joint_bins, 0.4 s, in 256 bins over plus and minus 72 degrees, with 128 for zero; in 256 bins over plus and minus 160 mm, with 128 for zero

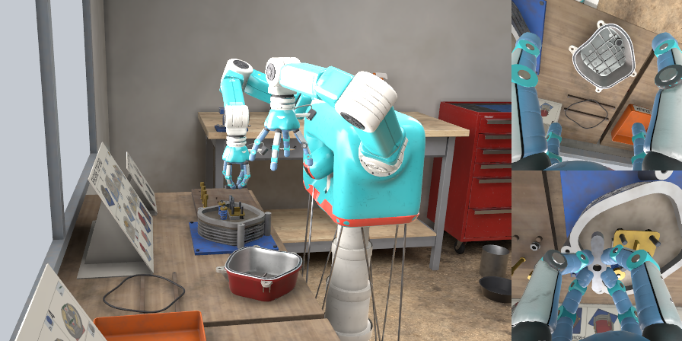R joints 108 46 -95 117 106 -70 40, 359 -99 974, -2 -1 -100, 68 74 -2, 14, tips 0 -13 123, 15 0 123, 0 15 123, -14 0 123. L joints 116 81 -76 128 -53 94 -132, 299 240 1140, -1 1 -100, -90 43 1, 126, tips 0 73 123, 73 0 123, 0 -73 123, -73 0 123. Torso joints 428. Base. Camera 601 1528 1469, -18 -95 -26, -98 17 3

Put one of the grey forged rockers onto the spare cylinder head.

130 106 130 105 133 126 130 0 128 128 128 128 128 128 128 128 128 128 128 128 128 128 128 128 128 128 128 255 128 128 128 128 128 128 128 128 128 128 128 128 129 128 128 128
